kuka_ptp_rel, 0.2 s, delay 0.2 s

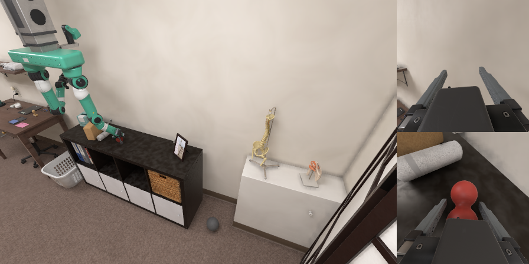R joints 21 -3 43 68 -47 -123, 244 -119 794, 46 54 -70, 77 -64 1, 80. L joints 30 -4 140 0 -36 0, 379 419 1354, 85 49 17, 50 -87 0, 80. Torso joints 555. Base. Camera -840 -1421 1904, 76 31 -58, 37 -93 -1

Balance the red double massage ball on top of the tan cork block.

R: PTP_REL {A1 -0.16, A2 -0.03, A3 0.17, A4 -0.18, A5 0.06, A6 0.37}
R: GRIP(40.0)
L: PTP_REL {A1 0.03, A2 0.01, A3 0.00, A4 0.06, A5 -0.01, A6 -0.05}
